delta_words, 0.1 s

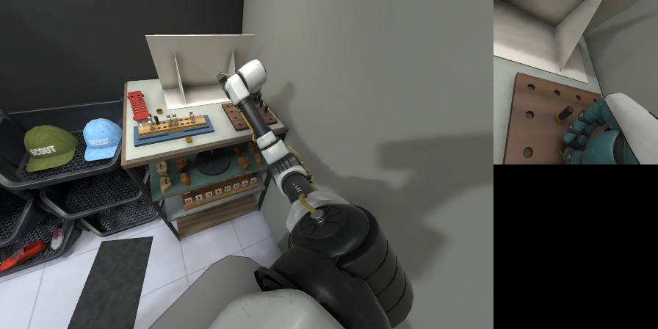R 35 402 649, 0 100 5, 11 -5 99, 4, tips 15 38 124, 24 56 126, 6 58 125, -10 40 64, -21 39 58. Base. Head -46 45. Camera 456, 7 76 64, 100 -9 0

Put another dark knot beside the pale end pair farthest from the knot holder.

R up 2 close 4t501505498i499497499m500498499r500500497l501500499 B500500500
